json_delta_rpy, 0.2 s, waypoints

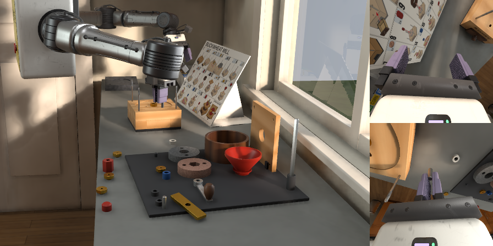R 358 -221 138, 0 -1 -100, 45 -89 1, 8. L 562 164 201, 12 -46 -88, -96 -26 0, 94. Base. Camera -142 -1784 563, 34 89 -30, 94 -35 2

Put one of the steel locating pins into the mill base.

{"right": {"position": {"x": -13.0, "y": 99.1, "z": -7.4}, "rotation": {"roll": 0.2, "pitch": 0.2, "yaw": -6.5}, "grip": 0.00}, "left": {"position": {"x": -0.5, "y": 0.4, "z": 0.1}}}
